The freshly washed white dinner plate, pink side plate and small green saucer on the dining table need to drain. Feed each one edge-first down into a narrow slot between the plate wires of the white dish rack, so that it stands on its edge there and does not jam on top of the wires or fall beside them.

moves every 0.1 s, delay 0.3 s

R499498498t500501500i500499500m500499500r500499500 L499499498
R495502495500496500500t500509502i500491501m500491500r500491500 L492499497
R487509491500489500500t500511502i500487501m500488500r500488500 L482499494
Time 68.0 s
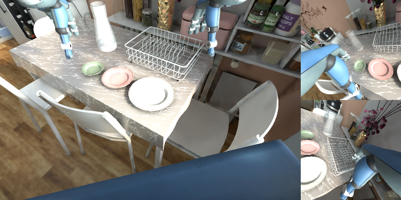C549 R556581407500600500476500597154t526483696i537667699m507668700r478668694e645477307 L417580401500600500524500403154t526517696i537333698m507332700r478331694e442450281

R480515486500483500500t500516501i500486500m500488500r500488500 L469499492
R475519484501479500500i500488500m500488500r500488500 L461499490
R474519483501477501500t500509499i500488500m500488500r500488500 L460498490
R475520483500476501500t500510500i500487500m500488500r500488500e506524515 L465498491
R477519483500476502500t500512500i500488500m500488500r500488500 L476498493
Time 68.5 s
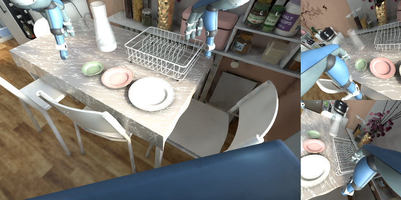C549 R552584404500600500464501593128t527498699i537651700m507655700r478655694e645479308 L411581399499600500524500403154t526517696i537333698m507332700r478331694e438450280

R478519484500476502500t500512500i500488500m500488500r500488500
R478519485500476502500t500510500i500488500m500488500r500488500
R478518485500476502500t500510500i500488500m500488500r500488500
R478517485500476502500t500510500i500488500m500488500r500488500
R477517485500476502500t500509500i500495500m500488500r500488500
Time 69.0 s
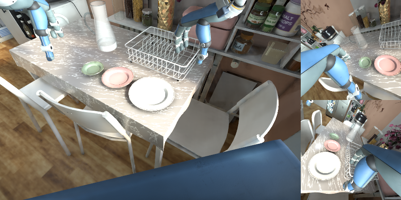C549 R543593398501600500434500575092t527515698i537631700m507634700r478635694e648486313 L401580397500600500524500403154t526517696i537333698m507332700r478331694e428448278

R478516486500476502500t500509500i500495500m500495500r500495500
R479516485500476502500t500501500i500499500m500500499r500496500
R479516486500476502500t500505499i500494499m500498499
R479516486500476502500t500503500i500499500m500497500
R479516486500476502500t500501500m500501501
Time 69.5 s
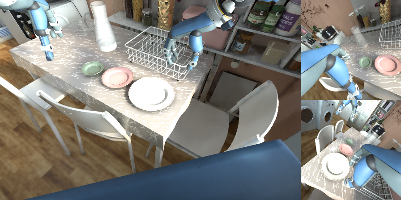C549 R533601391500600500410500544063t527529698i537617700m507619699r478619694e648498322 L400580396500600500524500403154t526517696i537333698m507332700r478331694e428448278

R479516485500476502500t500510499i500496500m500499500
R479517486500476502500t500501500i500501500m500500501e485532526
R479517485499476502500t500508499i500497499m500496499
R479517486499476502500t500497500i500503500m500499500
R479516485499476502500t500497501
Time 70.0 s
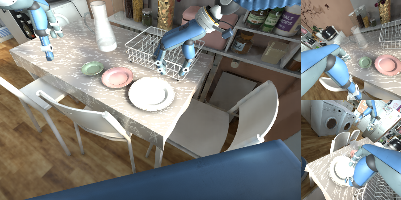C549 R526608386499600500401500514054t527536697i537613699m507618699r478617694e645507329 L400580396500600500524500403154t526517696i537333698m507332700r478331694e428448278

R479516486500476501500
R479517485500477501500
R478517485500477501500
R477518485500477501500
R477518485500476500500
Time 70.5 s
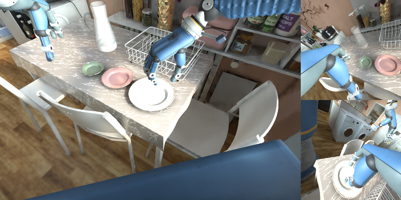C549 R517616380498600498403498475057t526533698i537616699m507616699r478617694e634518340 L401581396500600500524500403154t526517696i537333698m507332700r478331694e428448278

R477518485501476500500e461521524
R476519484500476500500
R476519483500476501500
R475520483500476501500
R474521483501477500500
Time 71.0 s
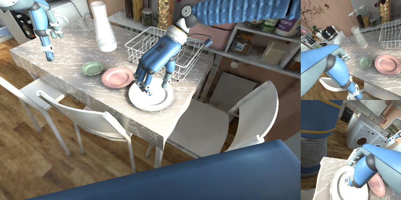C549 R508624374498600498418497443057t526533698i537616699m507616699r478617694e620525349 L401581396500600500524500403154t526517696i537333698m507332700r478331694e429448278

R475520484501478500500
R477517485501481500500
R484512489501487500500
R491506493501493500500
hold
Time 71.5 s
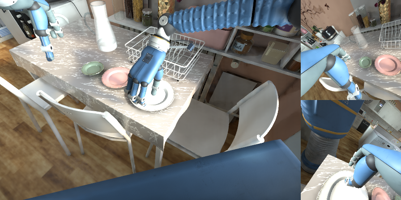C549 R499632368498600497439496421057t526533698i537616699m507616699r478617694e606531355 L401580396500600500524500403154t526517696i537333698m507332700r478331694e429448278

hold
hold
hold
hold
hold
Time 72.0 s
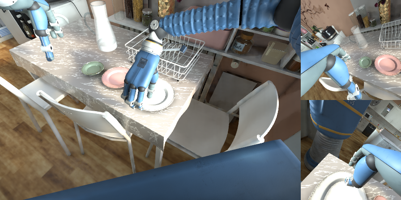C549 R496635366498600497447497415057t526533698i537616699m507616699r478617694e599533357 L401580396500600500524500403154t526517696i537333698m507332700r478331694e429448278

R500498498 L499497498
hold
R500497498
L500498498
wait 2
R500510498500499500500
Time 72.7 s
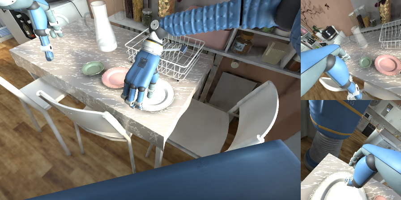C549 R496635366498600497447497415057t526533698i537616699m507616699r478617694e599532357 L401580396500600500524500403154t526517696i537333698m507332700r478331694e429448278

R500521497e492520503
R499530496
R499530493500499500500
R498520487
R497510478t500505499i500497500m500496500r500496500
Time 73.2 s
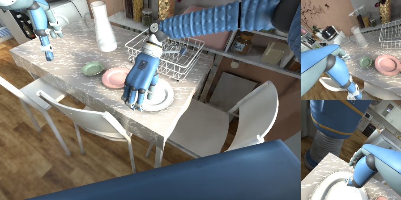C549 R496639366498600497448497415057t526533698i537616699m507616699r478617694e599534357 L401580396500600500524500403154t526517696i537333698m507332700r478331694e429448278

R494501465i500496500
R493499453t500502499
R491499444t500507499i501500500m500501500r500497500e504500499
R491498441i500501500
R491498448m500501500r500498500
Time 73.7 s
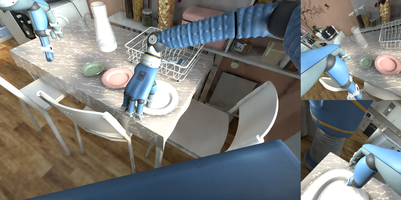C549 R494646356499600498448498415053t526534698i537612699m507613699r478613694e599537357 L401581396500600500524500403154t526517696i537333698m507332700r478331694e428448278

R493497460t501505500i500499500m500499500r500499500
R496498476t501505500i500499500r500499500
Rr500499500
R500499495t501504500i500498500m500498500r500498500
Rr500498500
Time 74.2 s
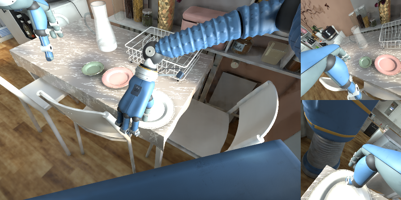C549 R491645338499600499448499415050t526537698i537613699m507613699r478611694e599534357 L401580396500600500524500403154t526517696i537333698m507332700r478331694e429448278

Rt501499500i500500501m500499500r500503500
Rt501498500i500501500
R498501498503500498500t501502500i499500500r500498500
R494503499510500494500t501507499i500497499m500499500r500495500
R491505500516500490500
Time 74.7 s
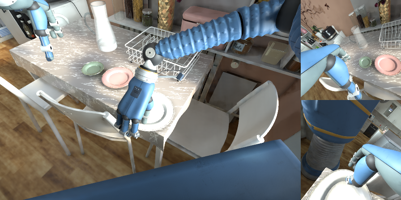C549 R491645336498600497448497414048t526538698i537612700m507611699r478612694e600534357 L401580396500600500524500403154t526517696i537333698m507332700r478331694e429448278

R488505500520500488500
R488505500521499487500e437454500
R488504501521499487500e433456496
R491504500521499487500e430457491
R494503499521499488500e430459486
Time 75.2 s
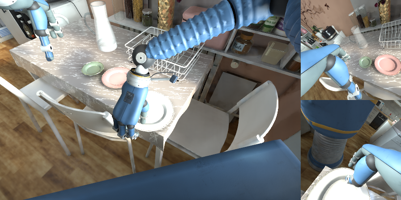C549 R489647338512598518449521417042t528542697i537609699m507611699r478607694e583520358 L401580396500600500524500403154t526517696i537333698m507332700r478331694e429448278

R498502498521499489500m500499500e431464482
R499502498520499489500t500502500i500499500
R501501498518499490500t500503500i500498500m500499500r500499500
R501501499516499491500t500499501i500500501m500497500r500497500
R501500499513500493500t499501501i500498501m500496500r500495500
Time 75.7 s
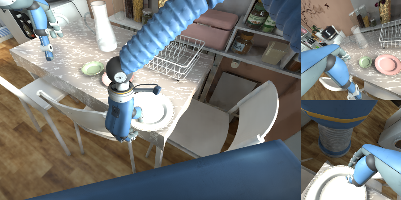C549 R488649340527586544456552427039t527544697i537609699m507610699r478607694e559504353 L401580396500600500524500403154t526517696i537333698m507332700r478331694e429448278

R501500499511500494500t499501501i500497501m500496501r500495500
R501499499509500495500t500504500i500495500m500496500r500495500
R501499499507499496500t500504500i500494500m500495500r500495500
R501499499506499496500t500504500i500494500m500494500r500495500
R501500499506499497500t500504500i500494500m500495500r500495500
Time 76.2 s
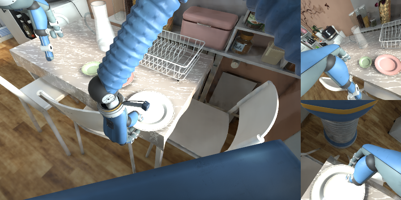C549 R488649341537570560463571440033t526546698i537606700m507606700r478601694e536495343 L401580396500600500524500403154t526517696i537333698m507332700r478331694e429448278

R501500499506500497500t500504500i500494500m500495500r500495500
R501499499506500497500t500504500i500494500m500495500r500495500
R501499499505500497500t500504500i500494500m500495500r500495500
Rt500504500i500493500m500495500r500495500
Rt500504500i500493500m500495500r500495500
